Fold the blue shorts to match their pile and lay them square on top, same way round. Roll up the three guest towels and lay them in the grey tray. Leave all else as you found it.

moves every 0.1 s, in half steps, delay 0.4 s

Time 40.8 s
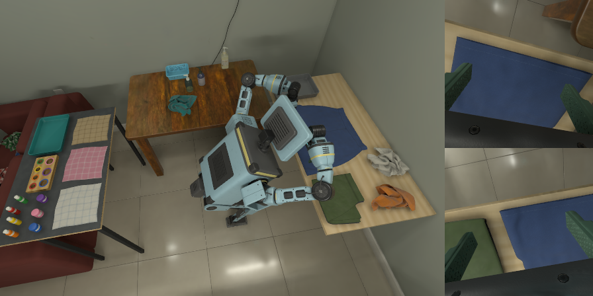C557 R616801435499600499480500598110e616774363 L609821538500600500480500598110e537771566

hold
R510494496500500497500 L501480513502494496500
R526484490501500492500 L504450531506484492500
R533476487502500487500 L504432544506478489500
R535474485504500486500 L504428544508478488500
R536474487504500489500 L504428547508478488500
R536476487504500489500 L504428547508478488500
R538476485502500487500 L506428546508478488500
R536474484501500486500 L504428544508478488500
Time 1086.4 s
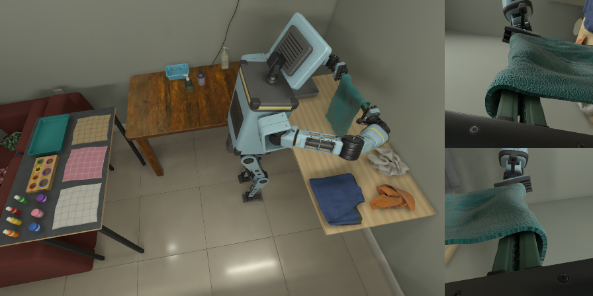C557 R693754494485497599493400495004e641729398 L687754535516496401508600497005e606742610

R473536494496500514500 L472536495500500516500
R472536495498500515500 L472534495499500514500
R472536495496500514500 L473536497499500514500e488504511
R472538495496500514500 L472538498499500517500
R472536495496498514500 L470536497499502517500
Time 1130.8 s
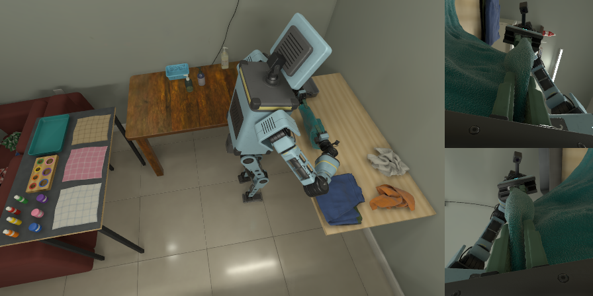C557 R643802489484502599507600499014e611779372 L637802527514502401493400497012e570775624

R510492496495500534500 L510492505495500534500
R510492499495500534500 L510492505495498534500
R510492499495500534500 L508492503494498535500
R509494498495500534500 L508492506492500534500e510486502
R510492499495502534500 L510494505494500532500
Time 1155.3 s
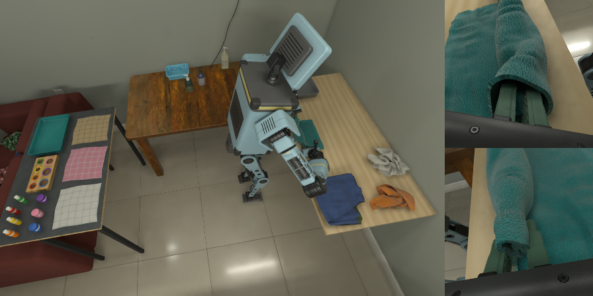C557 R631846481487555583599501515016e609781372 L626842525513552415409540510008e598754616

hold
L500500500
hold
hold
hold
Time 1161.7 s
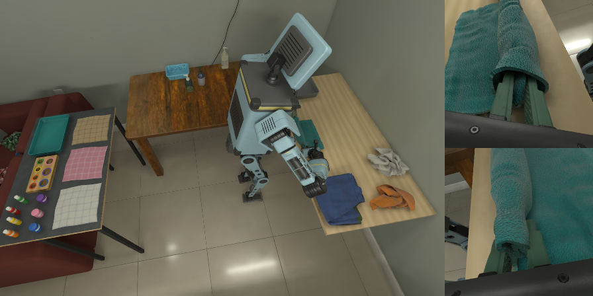C557 R631846481487555583599501515016e609781372 L625839533513552415411543513014e595749619

L497490521502506490500
L498492515501506492500
L498494513502506493500
L498498510502504496500
L500498503
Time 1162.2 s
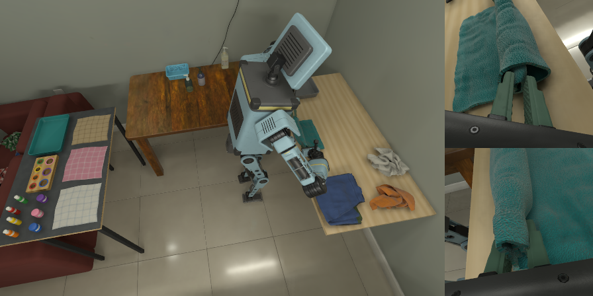C557 R631846481487554583599501515016e609781372 L624836539513551415418553519013e591745622

hold
hold
hold
L500500500507522462507
L500500500512544426513
L500500500512552414500
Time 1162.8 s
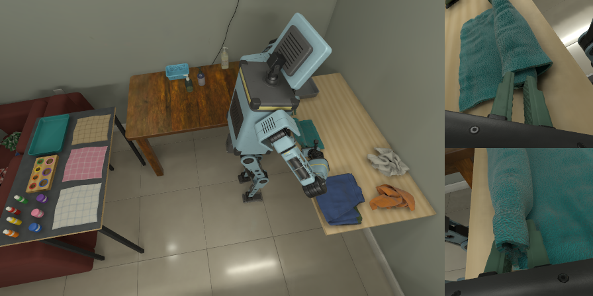C557 R631846481487555583599501515016e609781372 L624835542513552415421557523013e589743624

L500500500512554414507e469528514
L500500500512554414500
L501502501512552414506e467528511
L500500500512552414500
L500500500514554413506
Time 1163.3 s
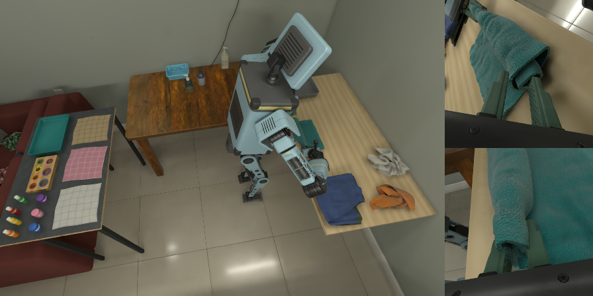C557 R631846481487555583599501515016e609781372 L623835542513552415470584546032e585747626

L500500500512552414500
L500500500512552414506
L500500500514552413500
L500500500514554413507
L500500500512554414500
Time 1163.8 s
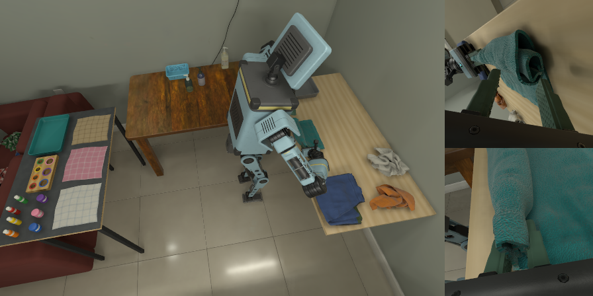C557 R631846481487555583599501515016e609781372 L624835542513551415570556545045e576755629

L500500500512554414506
L500500500512552414500
L499500499512552414507
L499500499514552413500
L501500499512552414506
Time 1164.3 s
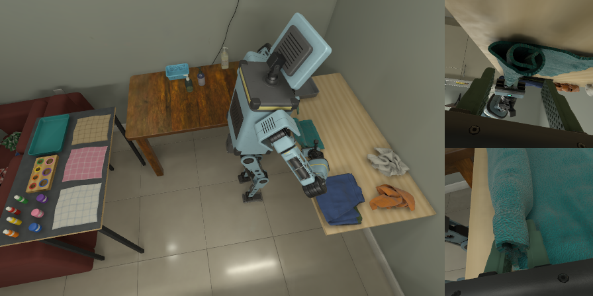C557 R631846481487555583599501515016e609781372 L624835542513552415597477501064e571760629

L501500499512554414500
L500500500512554414506
L500500500512552414500
L500500500512552414506e492510499
L500500500513554412500
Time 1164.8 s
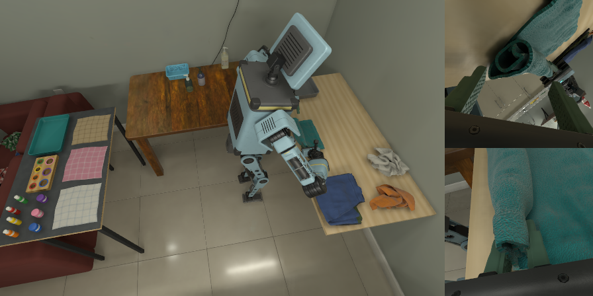C557 R631846481487555583599501515016e609781372 L624835542513552415548422460077e567764629

L500500500513554412507
L500500500512552414500
L500500500512548420500
L500500500507530451500
hold
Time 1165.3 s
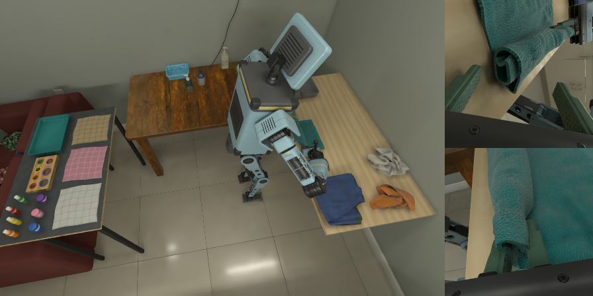C557 R631846481487555583599501515016e609781372 L624835542513551415454427449095e564767629

L501500499500502497500
L500502500500500500500
hold
L499500499500500500500
L499500493502502496500
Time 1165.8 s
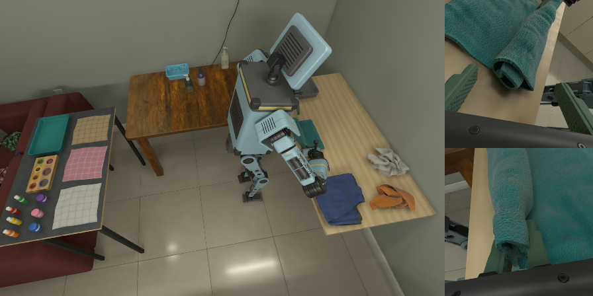C557 R631846481487555583599501515016e609781372 L624835542513551415415462464096e561770628

L499500487502506490500
L501500483502508487500
L500500482502508487500
L500502482504510486500
L500502482504510483500
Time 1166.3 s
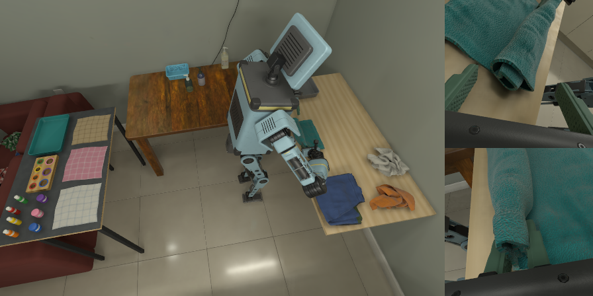C557 R631846481487555583599501515016e609781372 L623835541513552415413465465096e562770628

L500502479503512482500
L500502479503512482500
L501504480504512483500
L501504480505512482500e514504495
L503504479504512480500e516504494
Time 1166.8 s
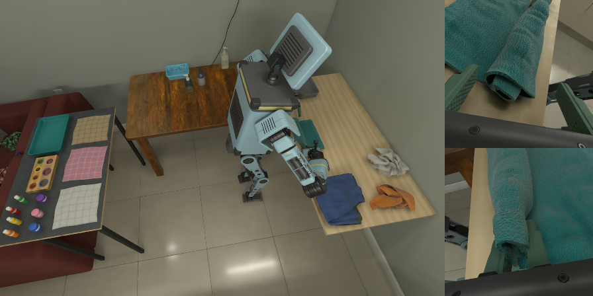C557 R631846481487555583599501515016e609781372 L623835536513552416406479472096e563772627

L503506479504510483500
L503510479502506490500
L501516480
L501520483503500500500
L502524487
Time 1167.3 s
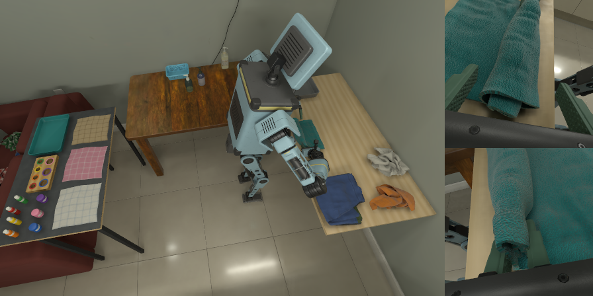C557 R632846481487555583599501515016e610781372 L624836530513553416402497483096e567774625

L504522489
L501522492
L500520494
L500516497
L500508500
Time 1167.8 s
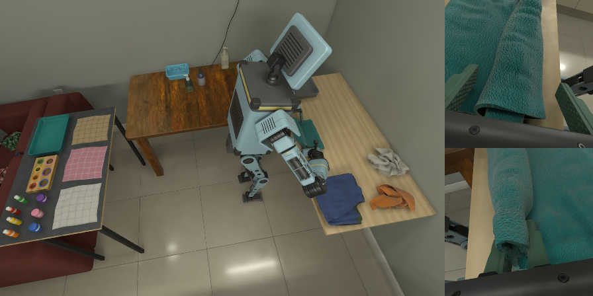C557 R631846481487555583599501515016e609781372 L624841525513554417401499485096e570778622

hold
hold
hold
L501500499500500500488
hold
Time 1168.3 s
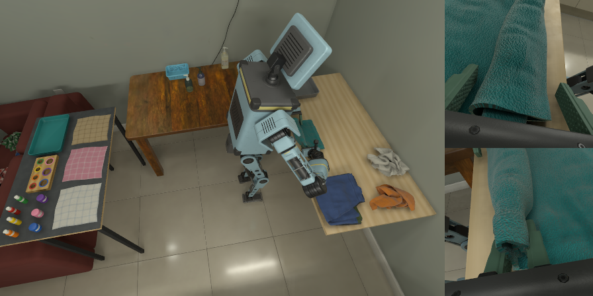C557 R631846481487555583599501515016e609781372 L624845524513554417401499485096e570781620

L500500500
hold
L500500500500500500487
hold
hold
hold
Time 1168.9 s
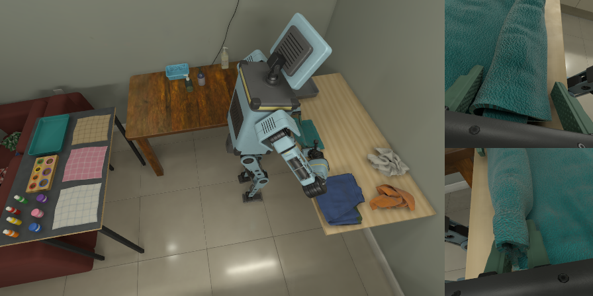C557 R631846481487555583599501515016e609781372 L624845524513554417401499485084e570781620

L500500500500500500490
L500500500500500500490
L500500500500500500497
hold
hold
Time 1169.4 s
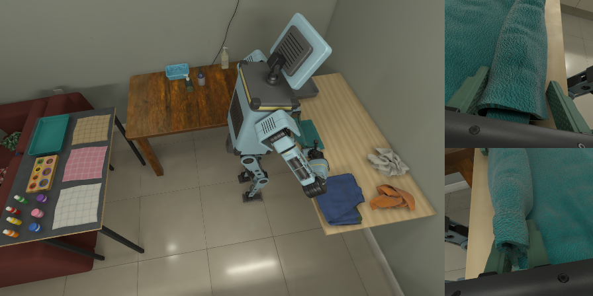C557 R631846481487555583599501515016e609781372 L624845524513554417401499485065e570781620

hold
L500500500500500500490
L500500500500500500490
L500500500501500501497
hold
L500502500500500500500
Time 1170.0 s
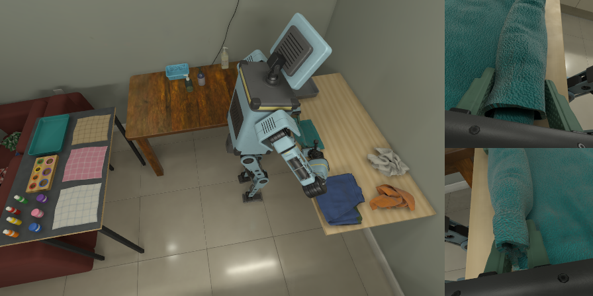C557 R631846481487555583599501515016e609781372 L625845524513554417401500485048e570781620

hold
L500500500500500500490
hold
L500500500500500500497
hold
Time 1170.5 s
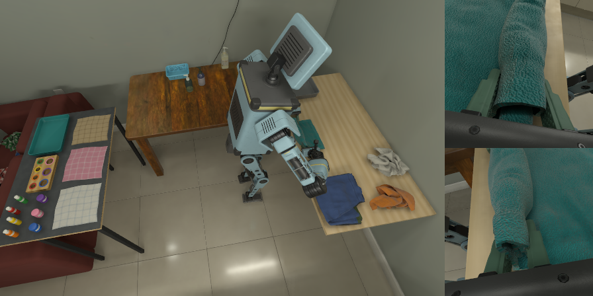C557 R631846481487555583599501515016e609781372 L624845524512555417401499485045e571781620

L500500500500500500490
hold
hold
hold
L500500500500500500490
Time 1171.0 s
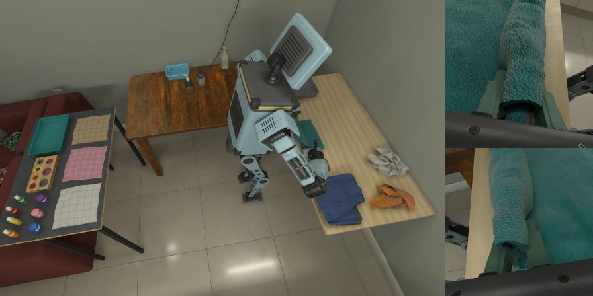C557 R631846481487555583599501515016e609781372 L624845524512555417401499485027e571781620

L500500500500500500490
L500500500500500500490
L500500500500500500490
L500500500500500500490
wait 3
R500490500501498499500 L503490500
R500480500 L503480500497500500500
R501474501504498499500 L503476500
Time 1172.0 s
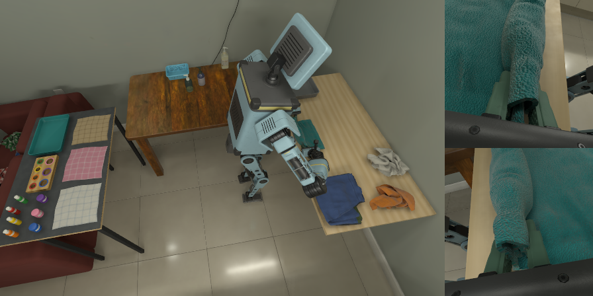C557 R631846481487555583599501515016e609781372 L624845524513554417401499485021e570781620

R501472504 L501474501496500498500
R501470504504500499500 L504472502496500498500
R503468503506500500500 L503472500494500500500
R503466503510500505500 L504468499490498504500
R504464502512502511500 L506466500485498508500
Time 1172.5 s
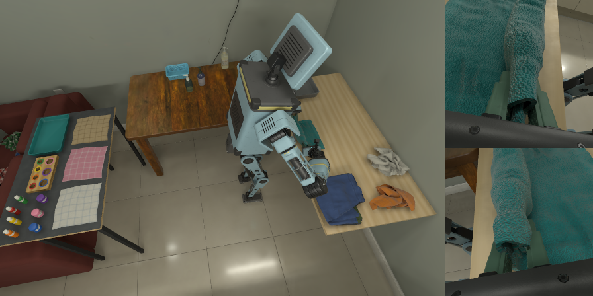C557 R632842481487553584599500516016e609780371 L625841524513553416401499484021e570779621

R505462503515504514500 L508462501481496509500
R508460503518504514500 L510460502481496509500
R510460505518504514500 L511458504481496509500
R511460504516504515500 L511460501480494507500
R511464504516506515500 L511464501478494509500
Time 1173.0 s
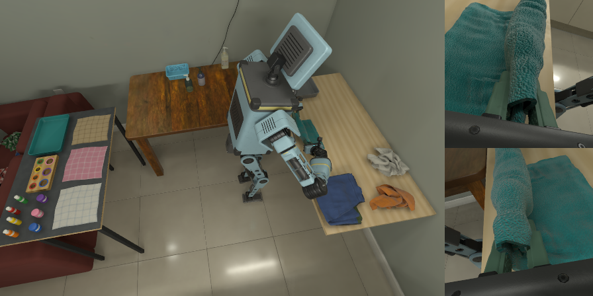C557 R633832482486546588599504514016e608778369 L626832525513545412402495483021e568778623

R511468504516506518500 L510468502480496510500
R508476503513504521500 L510474502484496515500
R507482502507504523500 L510482502486494520500
R508486501503506527500 L508486501489496523500
R508486501501506528500 L507488502491496526500
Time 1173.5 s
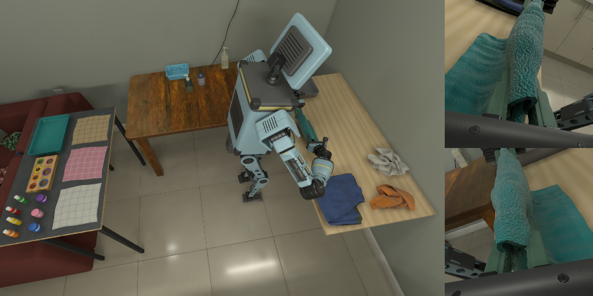C557 R636822483485529594598515511016e605780369 L629822525514529405403483480021e565779623

R507488502500504530500e513488502 L507488502493496528500
R507488502500504530500 L505488503493496528500
R508488501500504530500 L507488502491496526500
R506490500499504533500 L507490502490494528500
R506488500499506533500 L506488500491494529500e510492502
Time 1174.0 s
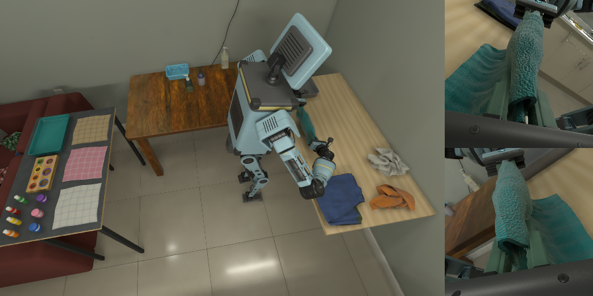C557 R638817484483521596592538508015e606781369 L632817525513521403410461479020e566780622

R506488500499506533500 L507488502491496529500
R507488499499506533500 L507490502491496529490
R508490501499504533500 L504492502491496529492
R506492500501504534500 L505492503490494531493
R506492500501506534500 L507492502491494532493
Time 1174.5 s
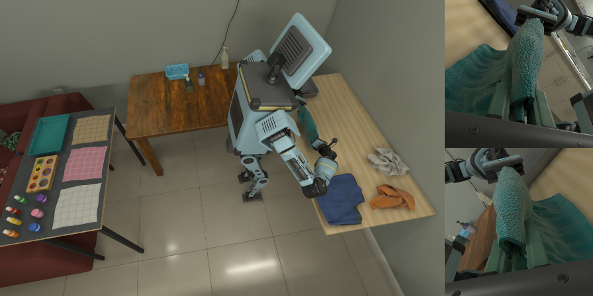C557 R639814484482517597578563504015e608779370 L633814526512517402426436480016e568778622

R506492500501506534500 L507492502491496532493
R507492502501506534500 L507492502490494531500
R508494501501506534500 L507494502489494533500
R507494499498506534500 L505496503489494533500
R506496500498506534500 L507496502489494533500
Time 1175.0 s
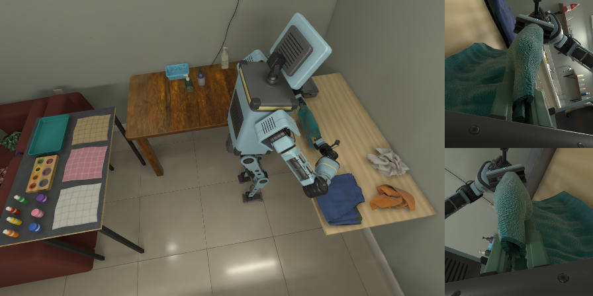C557 R641811484481512598555583501015e610779371 L635811526512512401448416483013e570778622

R507496499499506535500 L507496502489494533500
R507498499499504535500 L508496503492496534500
R507498499496502535500 L507498505494498535500
R507498499496502535500 L505500503494498535500
R507500499496502535500 L507500502494496535500
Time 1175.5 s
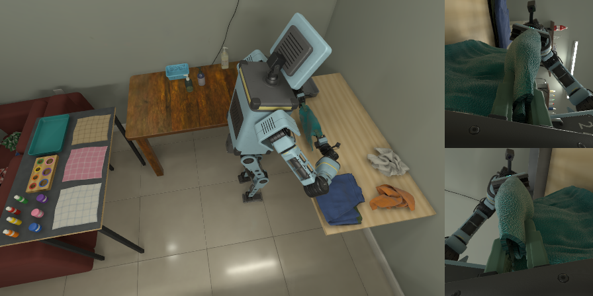C557 R643810485483507598526596498015e611778371 L637810526514506401477403490013e571778622

R507500499494502535500e513486499 L507498502495498537500e511486504
R507498499494502535500 L505500503496498535500
R507498499494502535500 L507500505495498534500
R506500500496502535500 L505500503494498535500
R504500499496502535500 L505500503495498537500
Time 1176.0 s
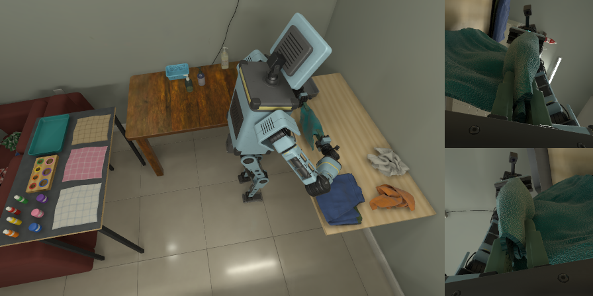C557 R645809485483505598494600494015e612777372 L639809526515505401509400497013e573777622

R506500498494502535500 L505500503496498535500
R507500499494502535500 L507498502495498534500
R507500499495502534500 L507500502495498534500
R504498499495502534500 L505500503495498534500
R504498499495502534500 L505500503495498534500
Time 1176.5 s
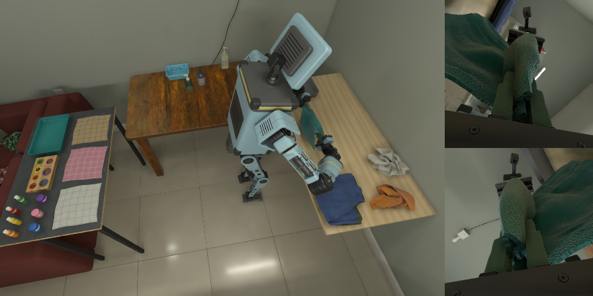C557 R646809486483504598462592490015e615775373 L641809527514504401540408502013e576774622

R506498500495500534500 L504500502495498534500
R506500500495500534500 L505500503495498534500
R506500500494502532500 L505500503495498534500
R504500499494502532500e510486502 L504500502495498534500
R504500499495502531500 L504500502497498532500
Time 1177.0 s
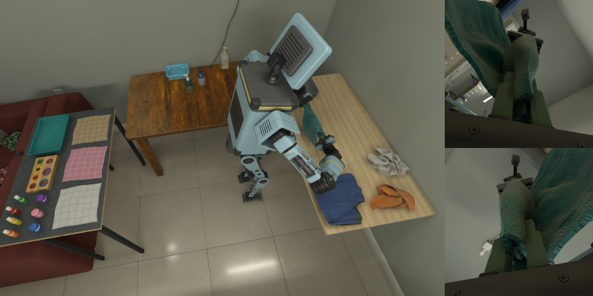C557 R648809486483504599435575486015e617773374 L642809527514504401566425507013e578773621

R504500499495502531500 L504500502495498531500
R504500499495500531500 L505500503495498531500e511488501
R506500500495500531500 L504500502497500530500
R506500500495502531500 L504500502497500530500
R504500499497502530500 L504500502495498531500
